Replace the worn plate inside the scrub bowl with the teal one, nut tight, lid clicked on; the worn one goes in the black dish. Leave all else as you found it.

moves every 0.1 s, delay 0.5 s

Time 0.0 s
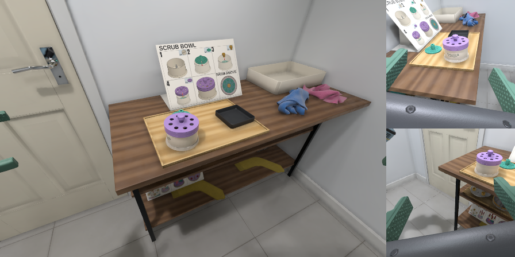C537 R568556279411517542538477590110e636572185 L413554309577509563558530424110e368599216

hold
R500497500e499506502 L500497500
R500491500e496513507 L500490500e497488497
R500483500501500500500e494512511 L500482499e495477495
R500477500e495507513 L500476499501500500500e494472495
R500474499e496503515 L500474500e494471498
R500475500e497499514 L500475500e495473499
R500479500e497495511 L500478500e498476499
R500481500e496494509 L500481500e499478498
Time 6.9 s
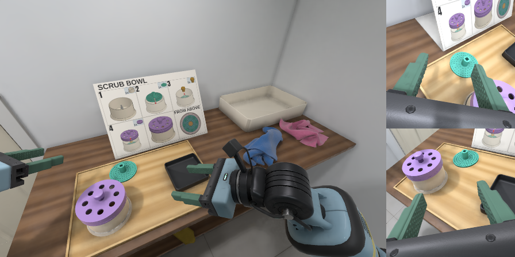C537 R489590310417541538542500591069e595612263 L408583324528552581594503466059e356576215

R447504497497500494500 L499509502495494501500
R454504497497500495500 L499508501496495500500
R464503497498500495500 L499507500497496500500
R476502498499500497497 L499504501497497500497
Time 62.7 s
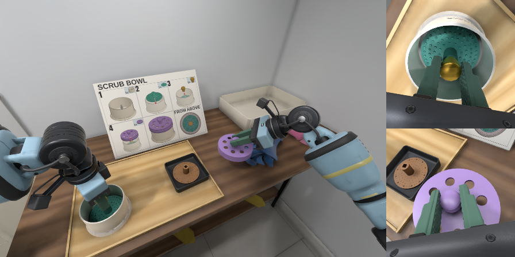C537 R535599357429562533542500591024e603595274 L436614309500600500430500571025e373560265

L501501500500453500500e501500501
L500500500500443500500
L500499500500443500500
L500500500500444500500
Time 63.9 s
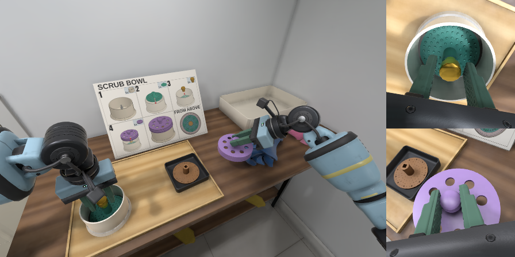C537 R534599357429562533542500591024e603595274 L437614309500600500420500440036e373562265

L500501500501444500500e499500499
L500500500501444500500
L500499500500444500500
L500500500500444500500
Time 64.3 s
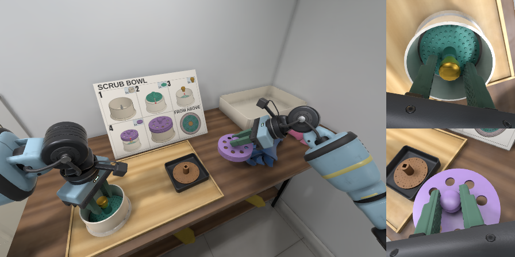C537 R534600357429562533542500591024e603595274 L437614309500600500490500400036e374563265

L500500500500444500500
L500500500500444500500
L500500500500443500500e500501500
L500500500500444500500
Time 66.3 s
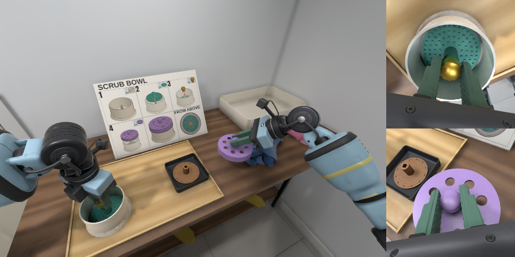C537 R534600357429562533542500591024e603595274 L437614309500600500590500457025e374565265

L500500500500556500500e500494501
L500500500500557500500
L500500500499557500500
L500500500499556500500
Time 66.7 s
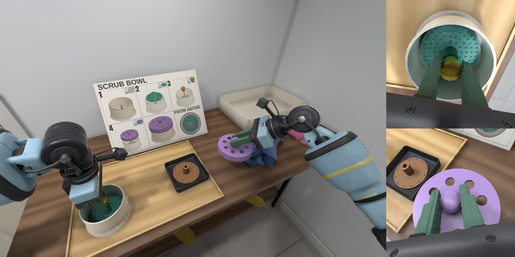C537 R534599357429562533542500591024e603595274 L437614309500600500528500404025e374564265

L500500500500556500500
L500501500500556500500
L500500500499556501500e501495502
L500500500500557501500
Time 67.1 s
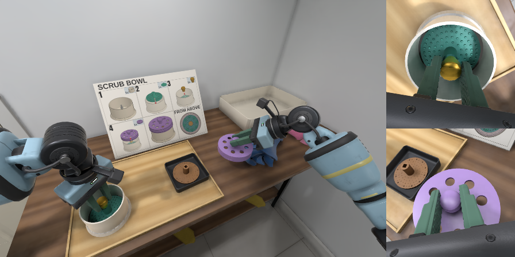C537 R534599357429562533542500591024e603595274 L437614309500600500448500415025e373562265

L500501500500556501500
L500501499500556501500
L500501499500552501500
L500501499499534501500
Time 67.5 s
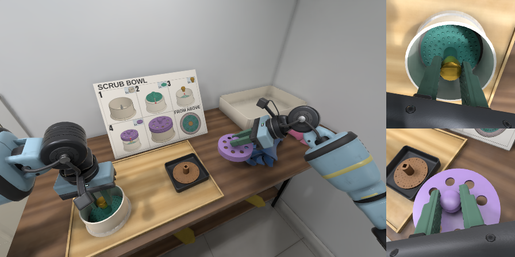C537 R535599357429562533542500591024e603595274 L437614309501600500402501481025e373562265

hold
hold
L500500500500500500500
hold
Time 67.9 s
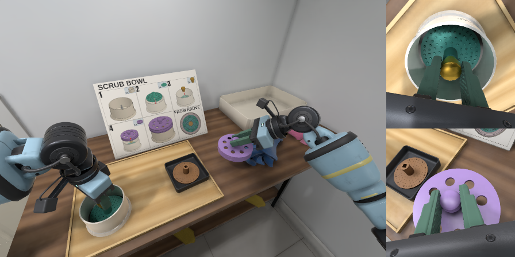C537 R535600357429562533542500591024e603595274 L437614309500600500419500559025e373561265

hold
L500500499500477500511e500497500
L500500499500453500500
L500500500500444500500
L500500500500444500500
L500500500500444500500
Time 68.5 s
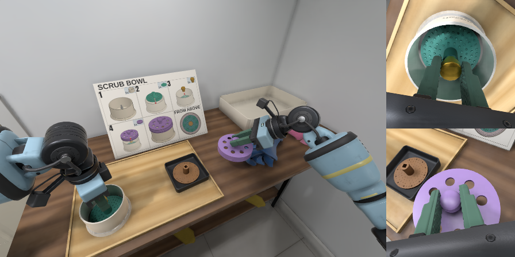C537 R534600357429562533542500591024e603595274 L437614309500600500433500574025e373561265

L500500500501444500500e500501500
L500500500501443500500
L500500500500443500500
L500500500500444500500
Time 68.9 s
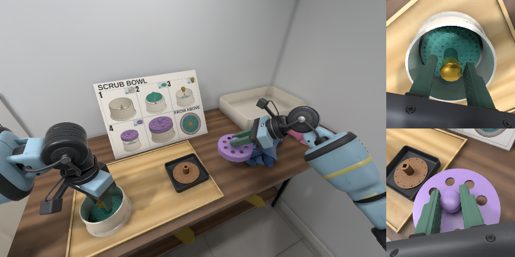C537 R534600357429562533542500591024e603595274 L437615309500600500404500529036e373561265

L500501500500444500500e500500500
L500500500500444500500
L500499501500444500500
L500500500500444500500
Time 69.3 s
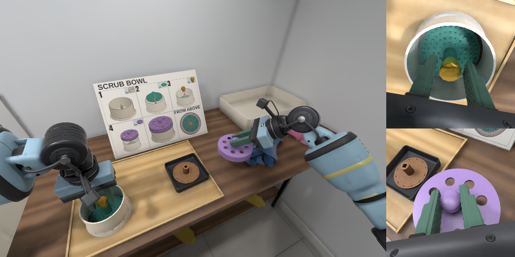C537 R534600357429562533542500591024e603595274 L437614309500600500414500449036e373562265

L500500500501443500500
L500500500501444500500
L500500500500444500500e500500500
L500500500500443500500
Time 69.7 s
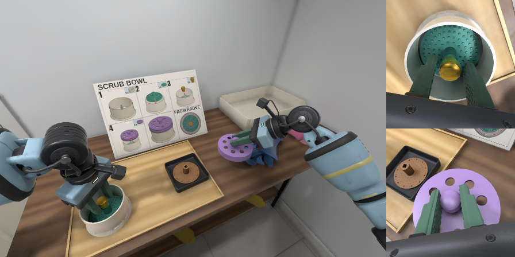C537 R534599357429562533542500591024e603595274 L437614309500600500480500402036e373562265

L500500500500443500500
L501500500500444500500
L500500500500444500500
L500500500500444500500
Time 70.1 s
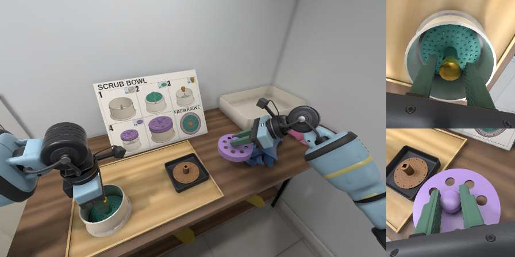C537 R535600357429562533542500591024e603595274 L437614309500600500559500419036e374565265

L500500500500444500500e501503500
L500500500500444500500
L500500500500451500464
L500501500500489500500
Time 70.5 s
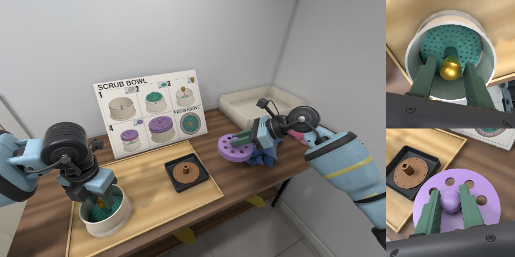C537 R535600357429562533542500591024e603595274 L437614309500600500600500490036e374566265

L500500500500532500500e500496501
L500500500500552500500
L500500500500556500500
L500501500500556500500
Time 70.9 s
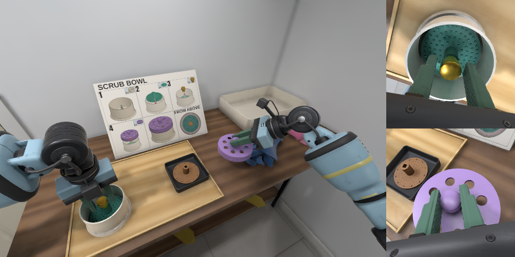C537 R535600357429562533542500591024e603595274 L437614309500600500574500567036e374567264

L500501500500556500500e500495501
L500501500500556500500
L500502500500556500500
L500502500500556500500
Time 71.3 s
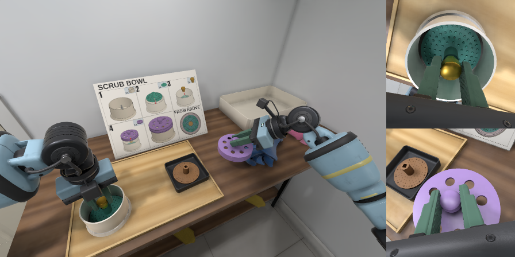C537 R534600357429562533542500591024e603595274 L437615309500600500588500548025e374567265

L500502500500556500500
L500503500500556500500e500495501
L501503500500555500500
L501504500500556500500
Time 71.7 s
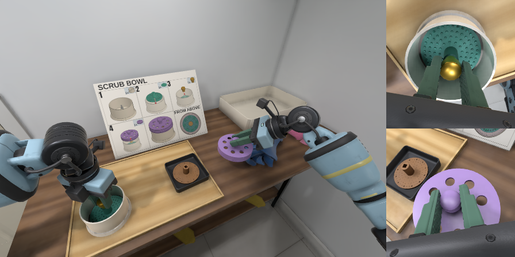C537 R534600357429562533542500591024e603595274 L437615309500600500594500467025e374565265

L501504500500557500500
L500505500500556500500
L500506499500556500500
L500507499500556500500e500497500
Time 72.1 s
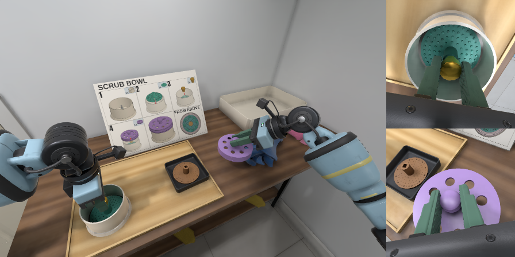C537 R534600357429562533542500591024e603595274 L436615309500600500540500408025e374564265

L501508499499556500500e500497501
L501509499499556500500e501500501
L500510499499556500500e500501500
L500511499499557500500
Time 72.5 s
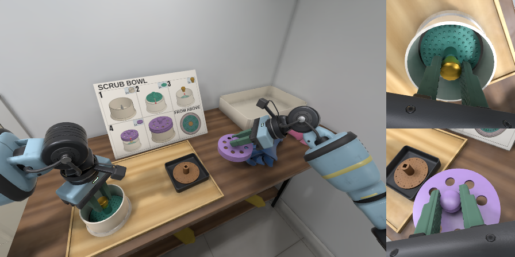C537 R534600357429562533542500591024e603595274 L437615309500600500459500409025e373563265

L500510499499553500500
L500509499499534500500
hold
L500507499500503500500
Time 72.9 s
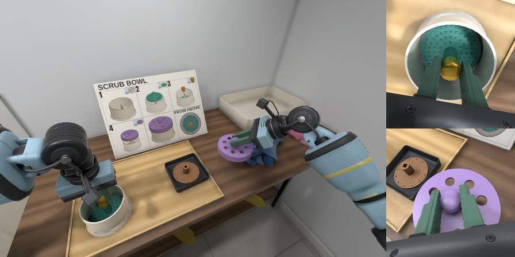C537 R534600357429562533542500591024e603595274 L437615309500600501405500468025e373561265

hold
hold
L500507499499512501500
L500507499499524501500
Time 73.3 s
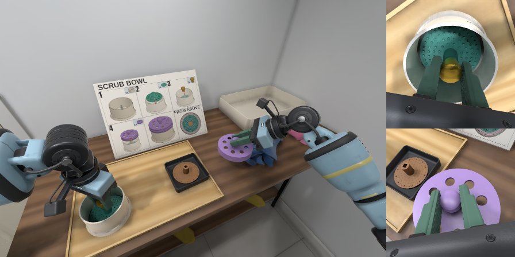C537 R534599357429562533542500591024e603595274 L436616309500600500406500535026e373561265

L500506500499529500500
L500506500499527500500
L500505499500517500500
hold
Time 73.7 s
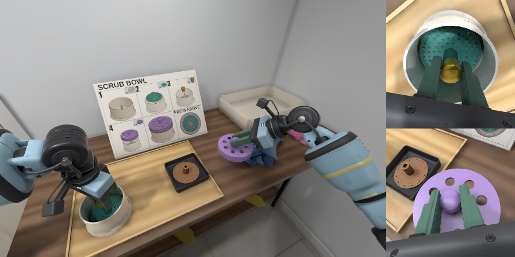C537 R534599357429562533542500591024e603595274 L436616309501600501407500537025e373561265

hold
L500500500500500500500
hold
hold
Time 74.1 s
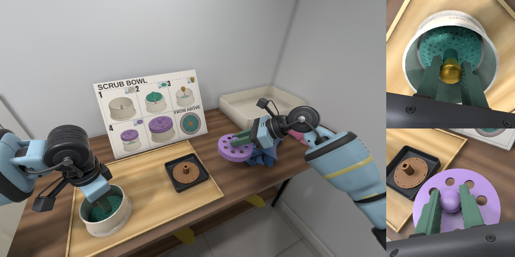C537 R534599357429562533542500591024e603595274 L437616309500600500426500568026e373561265

hold
L500500500500500500517
hold
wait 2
L500500500500499500500
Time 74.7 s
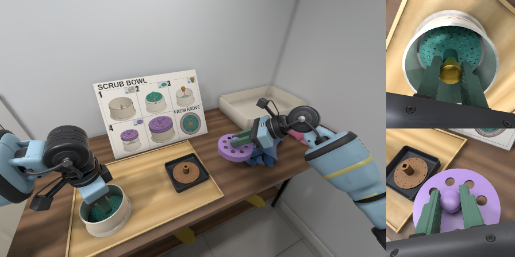C537 R535599357429562533542500591024e603595274 L437616309500600501430500571025e373561265

L500492500499490500500
L499482499499477500500
R492500496 L497475501501466500500
R481499490 L494473503504459499500
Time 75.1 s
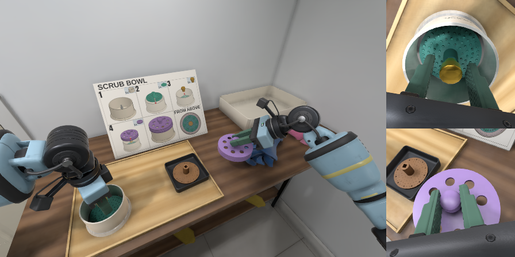C537 R534599357429562533542500591024e603595274 L437616309500600501430500571042e373561265

R468498484 L491479505507456498500
R459497480 L488487506509455496500
R453497477 L487492507509455494500e487496484
R452497476 L487494507510456493500
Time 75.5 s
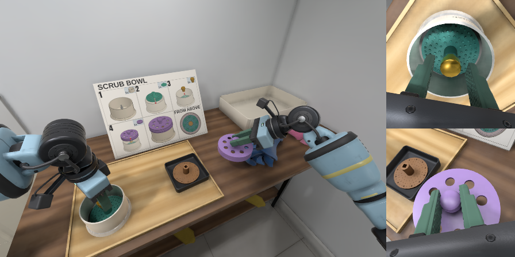C537 R534599357429562533542500591024e603595274 L436611309500600500416500554042e373560265

R450496475 L487494508510456492500
R450496475 L487494508510456490500
R450497476 L487494508510457487500
R451497476 L487495507509458486500
